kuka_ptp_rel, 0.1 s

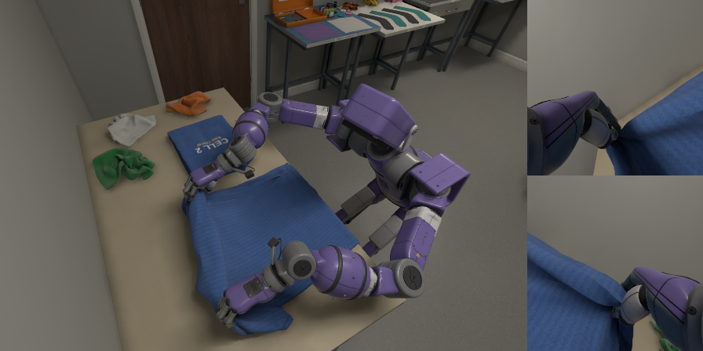R joints 138 42 -91 92 -135 58 -117, 736 -166 927, 42 0 -91, 91 0 42, 0, tips 10 47 120, 18 60 126, 4 64 127, -12 52 120. L joints 118 34 -57 74 39 -60 36, 791 204 928, 42 0 -91, -91 0 -42, 0, tips 11 -49 121, 19 -58 125, 3 -57 126, -12 -51 122. Torso joints 223. Base. Camera 854 470 1697, -34 -59 -73, -88 48 2

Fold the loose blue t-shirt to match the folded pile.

R: GRIP(0.0)
SET_base({forward 3.1, left 0.0, turn_left 0.00})
